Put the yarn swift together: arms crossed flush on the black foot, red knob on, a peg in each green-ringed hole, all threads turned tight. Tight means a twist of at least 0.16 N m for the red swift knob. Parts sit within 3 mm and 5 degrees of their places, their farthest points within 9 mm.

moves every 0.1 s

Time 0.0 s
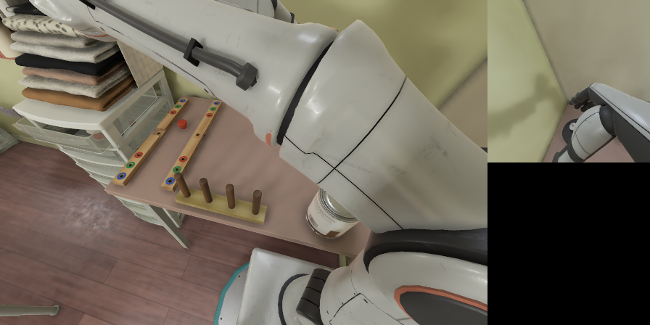C551 R507535360533553578594487469136t521485675i530648677m506649678r482650673l460647646e534530255

R501499500
hold
Ri501500500m501500500r500485502l500497502
R502500499i503500500m502500500r501441491l502469509
Rm503500500r502416458l509424494
Ri503501500r503429424l511413455
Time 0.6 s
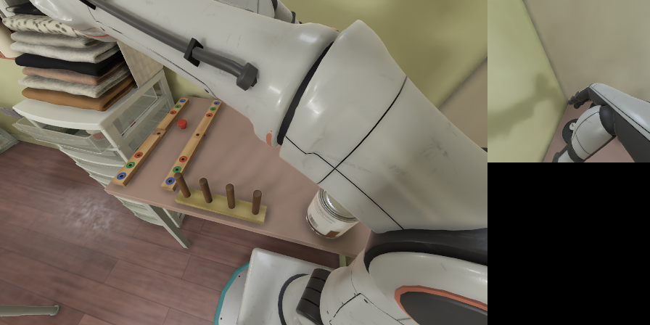C551 R507535360533553578594487469136t521485675i533648677m508649678r484574648l466589650e534530255

Rr501467433l506445432
Rr501494464l502484451
Rl501501481
Ri500499500r501500498l501501494
R500500500500498499500t500506502i500494501m500494500r501500499l501501495
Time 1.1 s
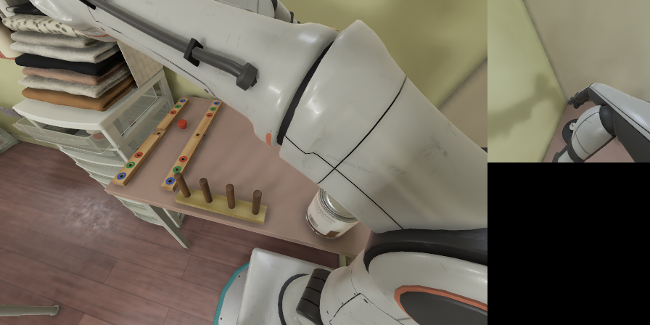C551 R507535360533553578594487469136t521484675i534645678m509649678r486557595l470555587e534530255

R497502502499496498500t500511502i500489501m500488500l500501496
R493504503497493497500t500511501i500493499m500488500
R489506506496489495500t500511500i500496498m500488500
R486507507496486494500t500509499i500494498m500488500
R484508508495483494500t500511500i500489500m500488500
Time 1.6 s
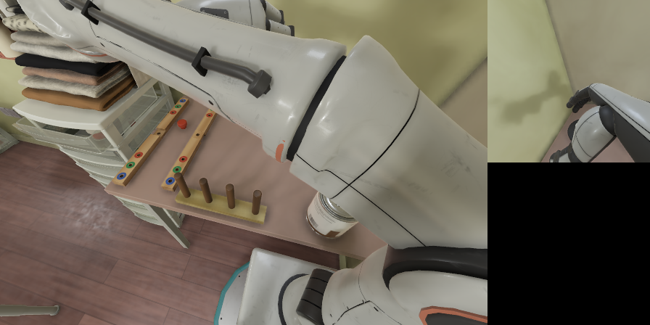C551 R500538363523556580597477489107t522502677i533631678m509629678r486557594l470555585e536530253

R484508508494483494500t500512500i500488500m500488500
R484508508494483493500t500512500i500487500m500488500
R483508509495482493500t500511500i500488500m500488500
R483509509495482493500t500510500i500488500m500488500
R484508508494483494500t500510500i500489500m500490500
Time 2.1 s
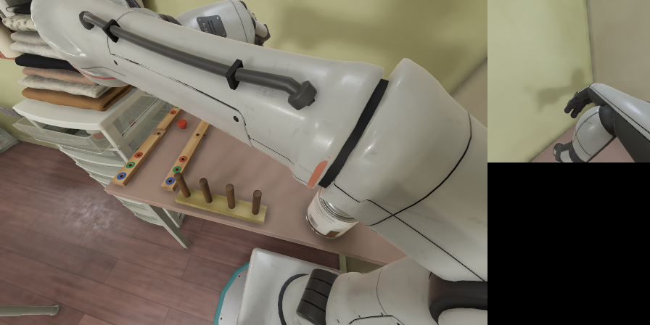C551 R490544369506563577591465522071t522519677i533612678m509610678r486557594l470555585e541530249

R484508509494483494500t500509500i500495500m500495500
R484508510495483493500t500498500i500499500m500499500
R483508510495482493500t500508499i500494499m500494499r500500498l501500498
R483508509494482493500t500501500i500498500m500499500r499500500l501500500
R483508509494482494500t500508499i500496500m500496499r500500499l500500499
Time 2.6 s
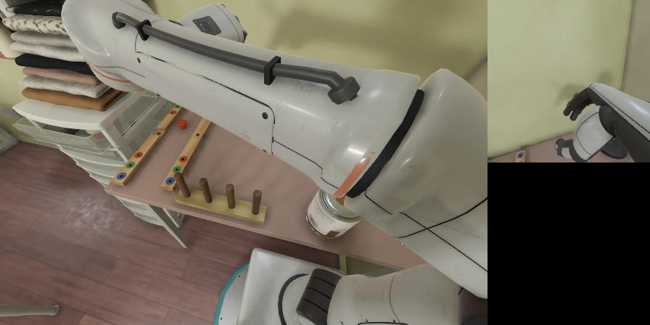C551 R479549374491572569574458553056t522527676i533605678m509604678r486557593l470555584e545530247

R483508510495483494500t499500500i500502500m500502500r500500501l500500501
R483507510495483493500i500501500
R482508511495482493500
R483508511495482494500t500499500
R483508510495483494500
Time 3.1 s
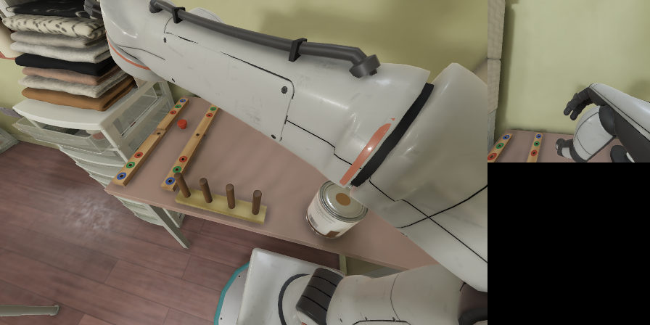C551 R468555379481580556548457577057t521527676i534606678m509606677r486557594l470555585e545530246

R483507510495483493500
R482507511495483493500
R482507511495482494500
R482508511494483494500
R482508511495483494500
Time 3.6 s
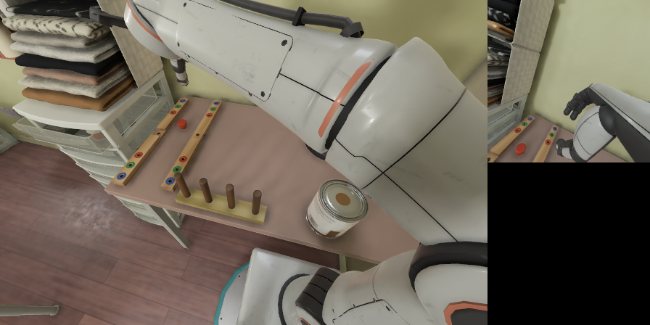C551 R458560384478588542518462591057t521527676i534606678m509606677r486557594l470555585e541530250

R481508511495483494500
R481508511495483494500
R481508511495483494500
R481508511495482493500
R481508511495482494500
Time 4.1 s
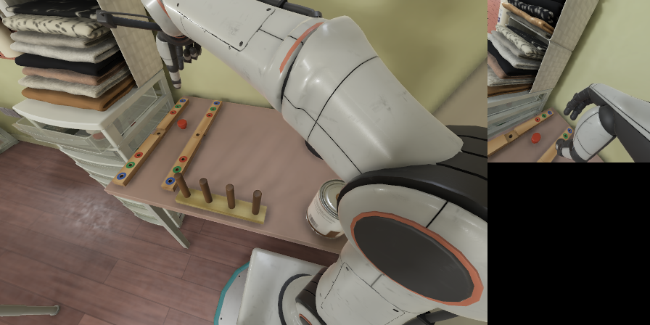C551 R447566390480595524481473594057t521527676i534606678m509606677r486557594l470555585e533531261

R481508511495483494500
R480508511494483494500
R480508511494483494500
R480510511495483494500
R480512510496483494500
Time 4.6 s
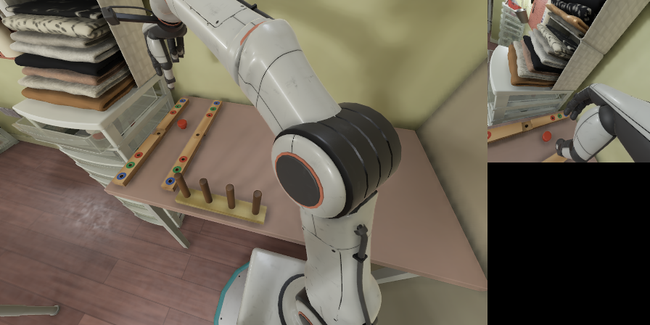C551 R436572396489599508449487585057t521527676i534606678m509606677r486557594l470555585e522539279

R479516510497482494500
R480520510499482495500
R480526509501482496500
R480531508502482496500
R480535507504483496500
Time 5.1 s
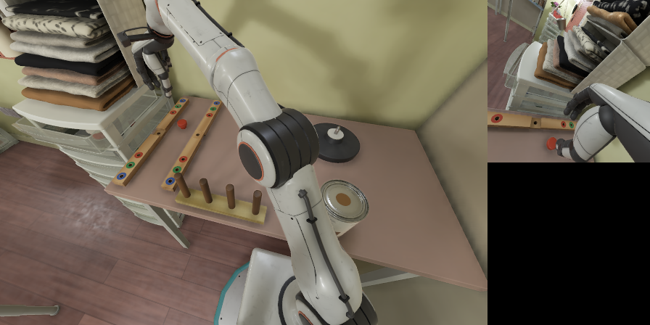C551 R425586401498600506423494563057t521527676i534606678m509606677r486557594l470555585e511552296

R480537507505483497500
R481537507506483497500
R482538507506482497500
R482536506505483498500
R484532506505485498500
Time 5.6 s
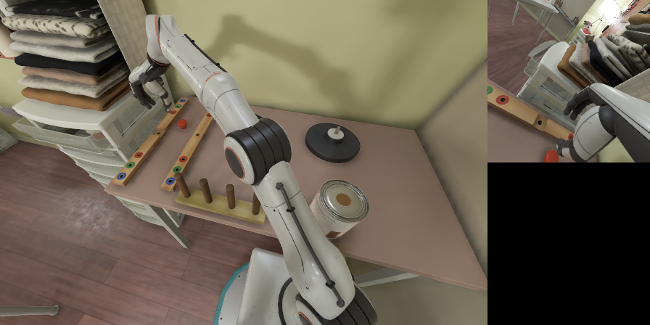C551 R415606406502599516406496535057t521527676i534606678m509606677r486557594l470555585e505562304

R488525505504488498500
R492518503503492499500
R496508501502496500500
R499501499
hold
hold
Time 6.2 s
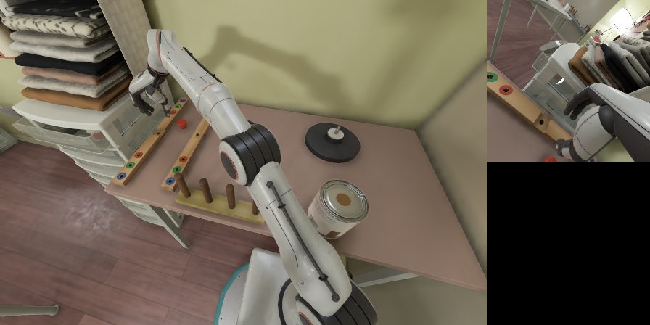C551 R411613407502598520403497524057t521527676i534606678m509606677r486557594l470555585e502569308

hold
hold
R502498498
R502498497
hold
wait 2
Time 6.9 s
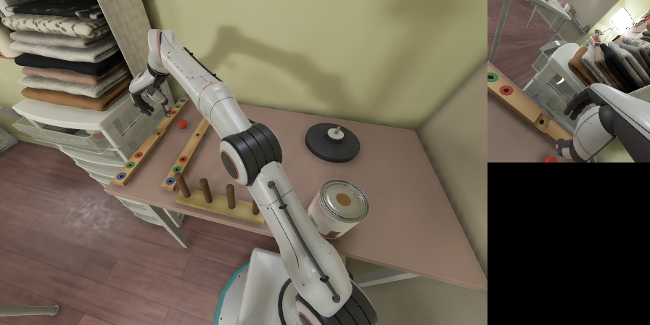C551 R412613407502598520403497524057t521527676i534606678m509606677r486557594l470555585e502568307

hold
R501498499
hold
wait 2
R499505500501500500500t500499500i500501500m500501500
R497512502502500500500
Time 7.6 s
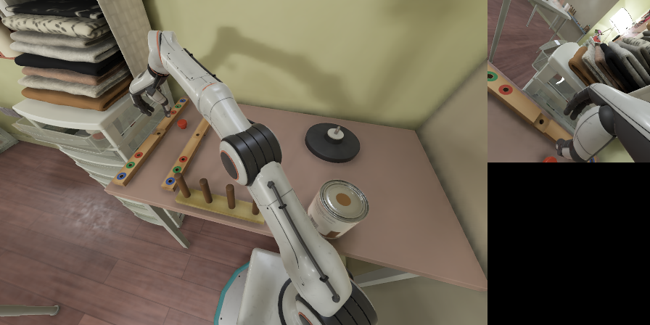C551 R411615408502598521403497524058t521527676i534606678m509606677r486557594l470555585e502568307

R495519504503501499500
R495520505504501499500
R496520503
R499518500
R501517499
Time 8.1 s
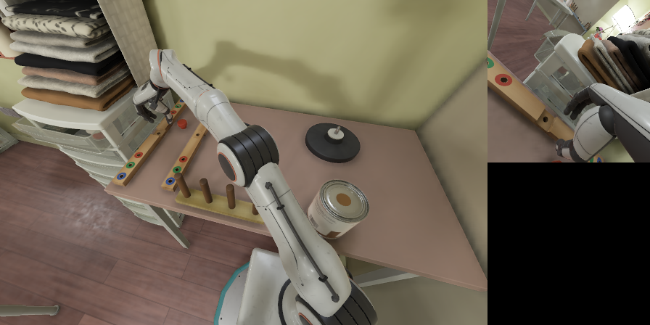C551 R409626410503597524403497525059t521526676i534607678m509606677r486557594l470555585e501569307

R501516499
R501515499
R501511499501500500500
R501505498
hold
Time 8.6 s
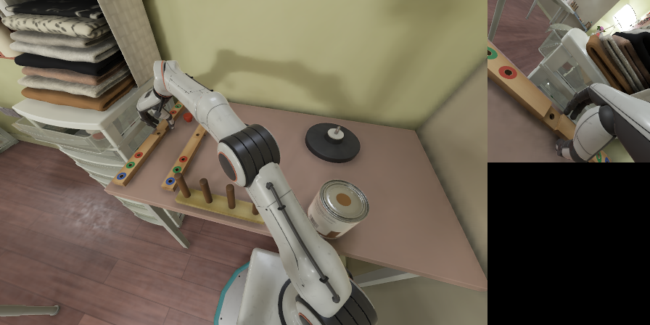C551 R409632410503597525403497525059t521526676i534607678m509606677r486557594l470555585e501568306

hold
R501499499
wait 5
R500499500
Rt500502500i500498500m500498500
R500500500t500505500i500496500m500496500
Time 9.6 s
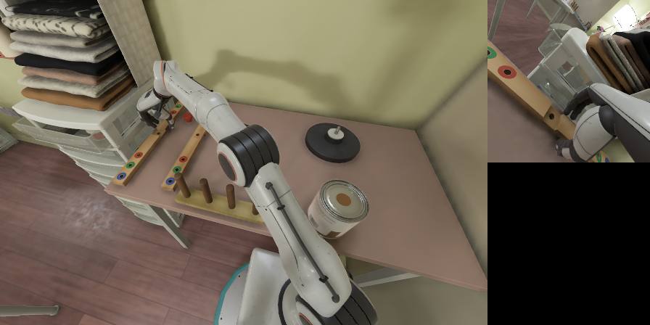C551 R409632410503597525403497525057t521527676i534606678m509606677r486557594l470555585e501568307

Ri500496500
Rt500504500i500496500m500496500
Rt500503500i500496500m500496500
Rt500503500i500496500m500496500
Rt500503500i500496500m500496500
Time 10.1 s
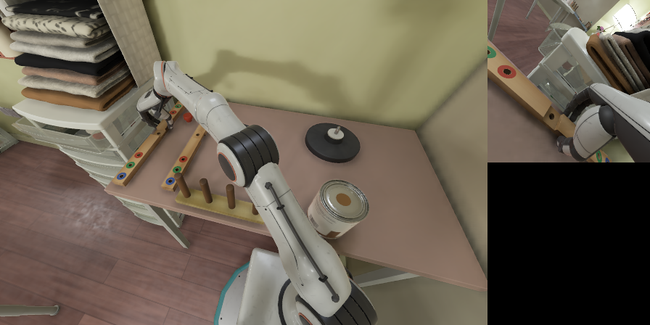C551 R409633411503597525403497525045t521533676i534599678m509599677r486557594l470555585e501569307

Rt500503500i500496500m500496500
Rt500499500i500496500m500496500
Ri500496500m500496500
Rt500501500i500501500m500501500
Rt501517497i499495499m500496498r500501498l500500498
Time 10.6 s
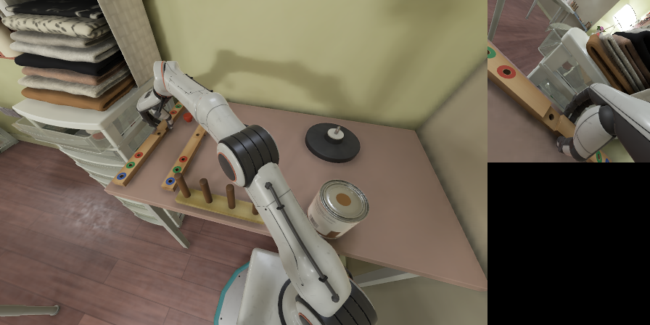C551 R409633411503597525403497525042t521533676i534596678m509596678r486557594l470555585e501569307

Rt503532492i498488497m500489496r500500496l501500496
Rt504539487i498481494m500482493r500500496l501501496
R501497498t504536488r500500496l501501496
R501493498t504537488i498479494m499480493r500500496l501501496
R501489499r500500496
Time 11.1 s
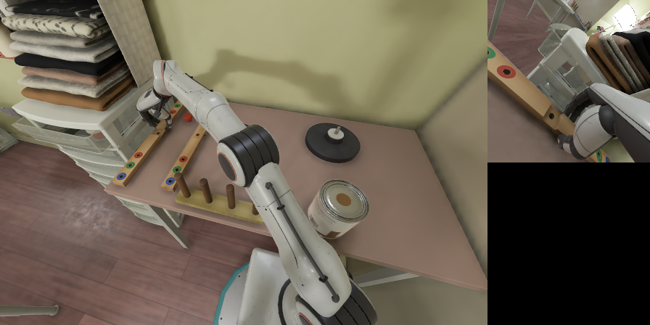C551 R409632410503597525403497525036t521537676i534595678m509595677r486557587l470556579e501568307

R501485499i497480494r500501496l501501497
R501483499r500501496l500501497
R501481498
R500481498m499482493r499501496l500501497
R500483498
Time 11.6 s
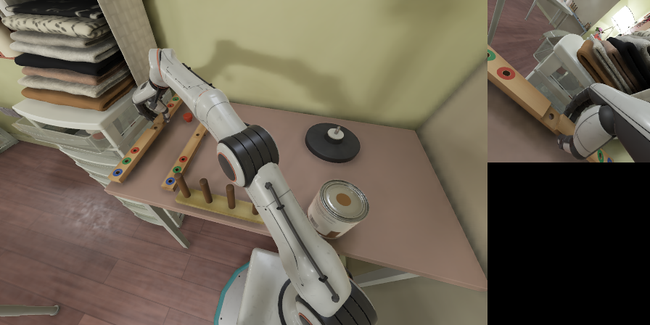C551 R409623411503597525403497525036t522537676i533595678m509595677r486558582l470558574e501569307

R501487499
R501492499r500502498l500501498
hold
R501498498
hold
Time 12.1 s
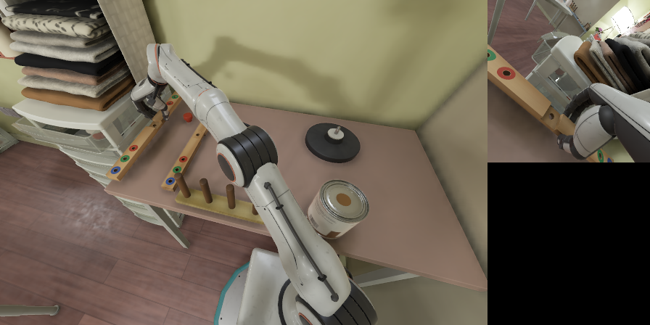C551 R409621411503597525403497525036t522537676i533595678m509595677r486560580l469559572e501569307

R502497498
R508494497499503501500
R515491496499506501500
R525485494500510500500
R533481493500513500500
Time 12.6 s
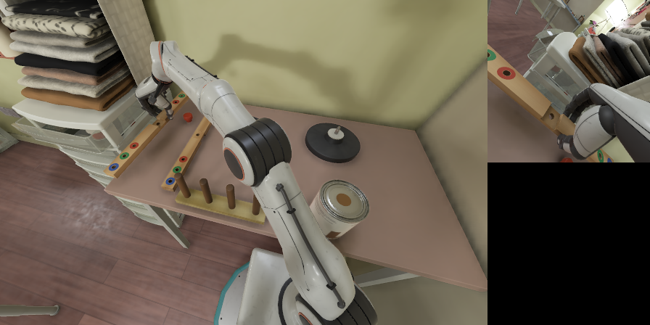C551 R415618409505597524406496533036t522537676i533595678m509595677r486560579l469559572e505561303

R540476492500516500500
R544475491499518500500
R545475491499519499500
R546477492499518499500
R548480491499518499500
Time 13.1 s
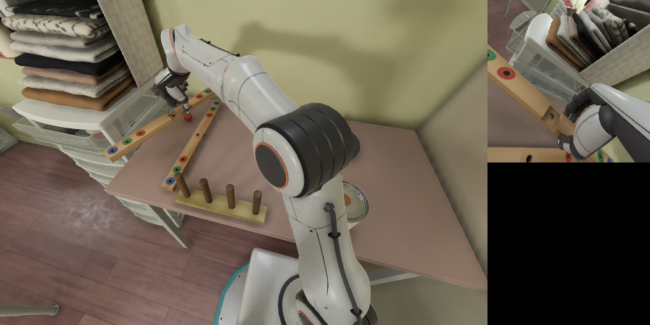C551 R441605405511597521424495565036t522537676i533595678m509595677r486560579l469559572e517544288

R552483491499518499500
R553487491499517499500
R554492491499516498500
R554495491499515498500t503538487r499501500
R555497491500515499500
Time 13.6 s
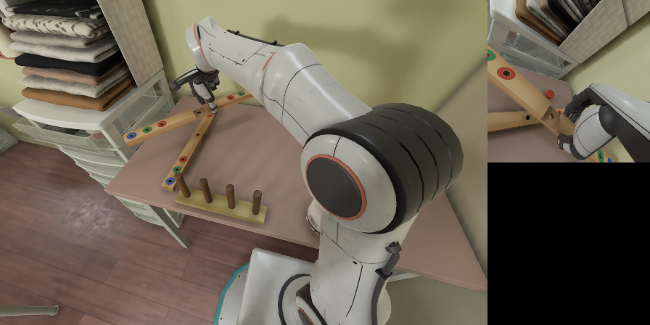C551 R470601400517597516447495584036t521537676i533595678m509595677r486560579l469559572e529535274

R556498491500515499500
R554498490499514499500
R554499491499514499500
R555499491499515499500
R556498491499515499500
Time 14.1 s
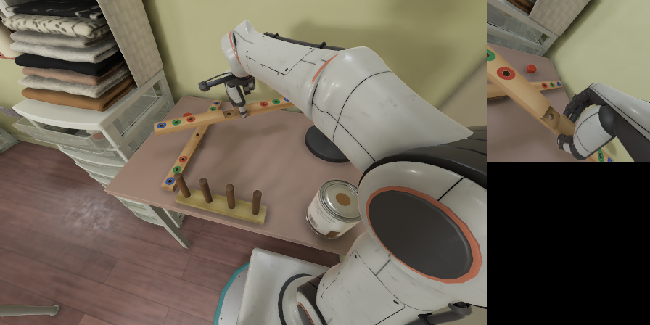C551 R499601395519598511471495596036t521537676i533595678m509595677r485561580l469559572e538531262

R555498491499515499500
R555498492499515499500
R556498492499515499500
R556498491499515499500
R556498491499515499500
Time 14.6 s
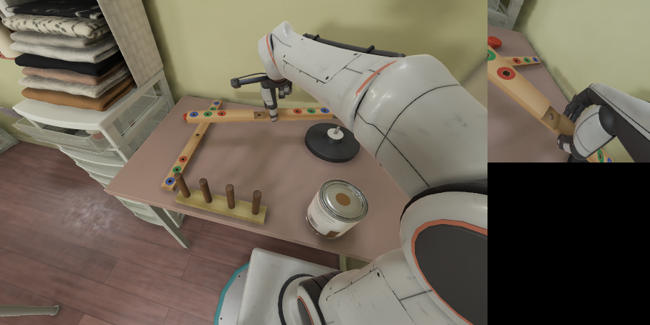C551 R528601390521598504498496600036t521537676i533594678m509595677r485561580l469559572e542530253

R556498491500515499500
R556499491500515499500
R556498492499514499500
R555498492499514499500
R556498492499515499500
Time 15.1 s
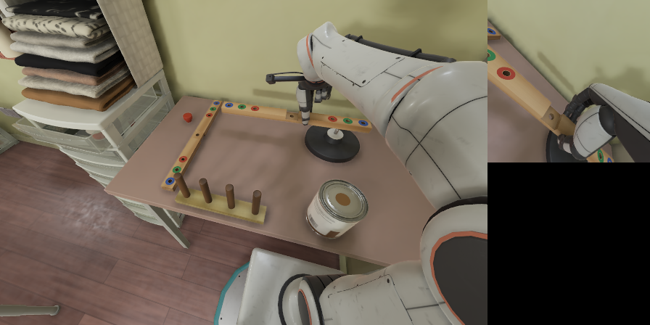C551 R558601385521598498525496597036t521537676i533594678m509595677r485561580l469559572e543530249

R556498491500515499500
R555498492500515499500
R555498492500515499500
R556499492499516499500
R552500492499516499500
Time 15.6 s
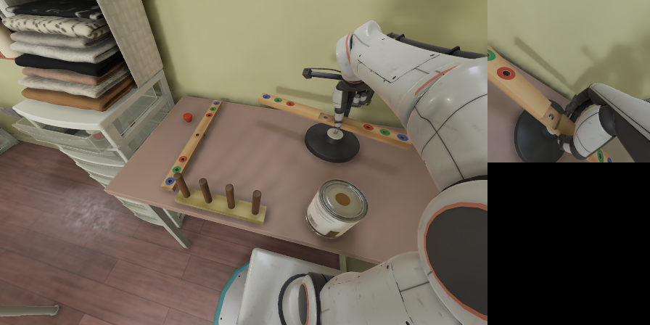C551 R587601380519598492552497586036t521537676i533595678m509595677r485561580l469559572e544530251

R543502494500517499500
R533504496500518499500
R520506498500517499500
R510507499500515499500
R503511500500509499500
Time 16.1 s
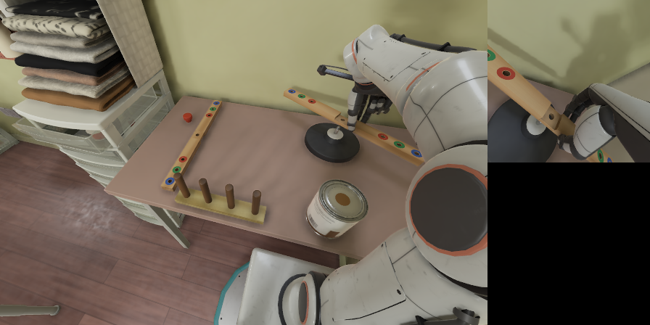C551 R600605378515598487574497567036t521537676i533595678m509595677r485561580l469559572e546530259

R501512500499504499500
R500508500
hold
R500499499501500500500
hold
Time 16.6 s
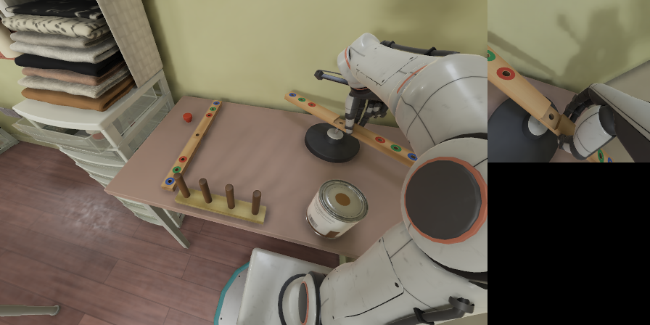C551 R600608378516598486576497565036t521537676i533595678m509595677r485561580l469559572e546531261

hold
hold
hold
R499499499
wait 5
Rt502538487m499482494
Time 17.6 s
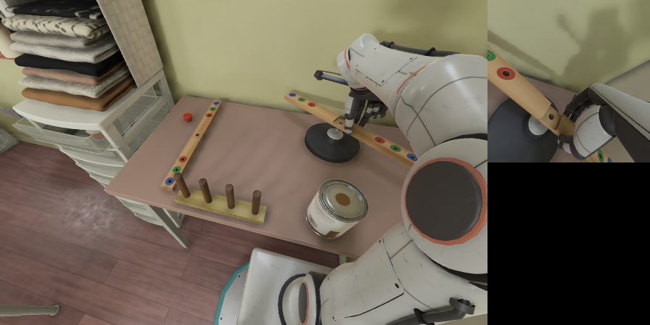C551 R600609378516598486576497565036t521537676i533594678m509595677r485561580l469559572e546531261

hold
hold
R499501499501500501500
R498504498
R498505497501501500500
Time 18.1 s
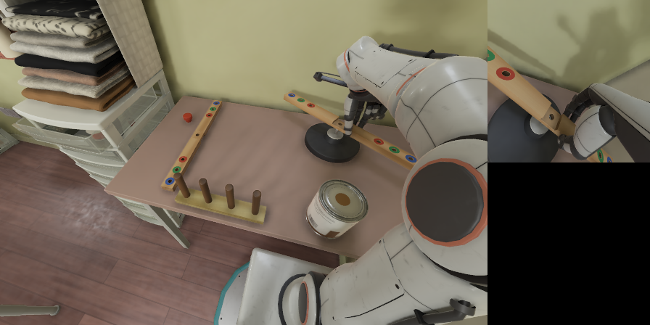C551 R599610378516598487576497565036t520537676i533594678m508595677r485561580l469559572e546531260

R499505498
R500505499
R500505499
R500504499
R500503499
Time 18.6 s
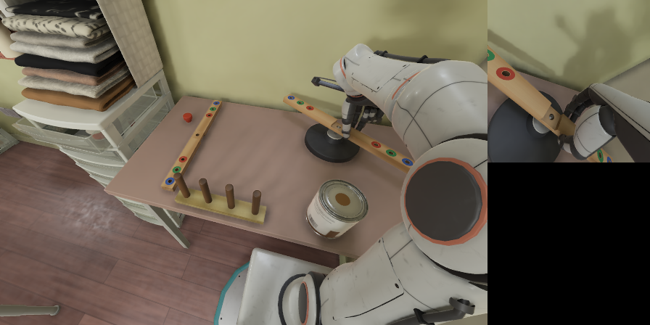C551 R599613377516598487576496565036t520537676i533594678m508595678r485561580l469559572e546531261

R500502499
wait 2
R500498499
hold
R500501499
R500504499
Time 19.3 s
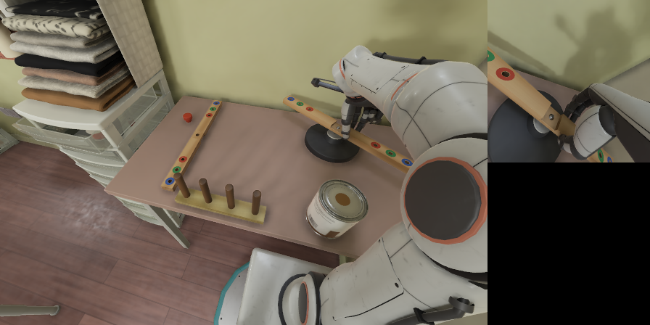C551 R599614377516598487576496565036t520537676i533594678m508595678r485561580l469559572e546531261

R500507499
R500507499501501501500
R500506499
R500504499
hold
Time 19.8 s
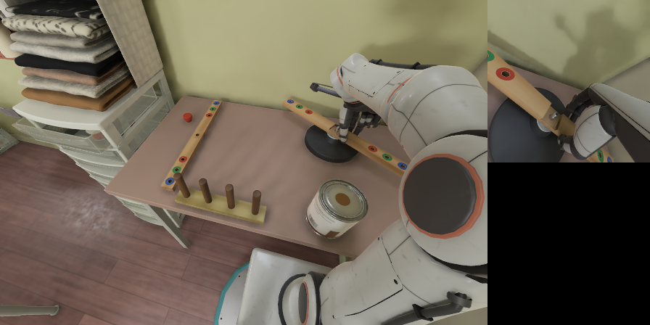C551 R599618377515598487577497564036t520537676i533594678m508595678r485561580l469559572e546531262

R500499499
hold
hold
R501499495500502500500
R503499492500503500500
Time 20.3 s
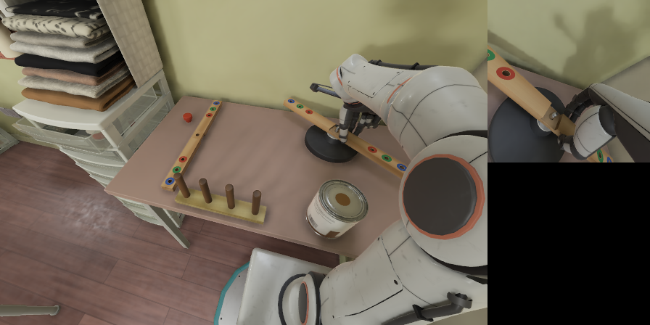C551 R599618377515598487578496563036t521537676i533595678m508595678r485561580l469559572e546531261

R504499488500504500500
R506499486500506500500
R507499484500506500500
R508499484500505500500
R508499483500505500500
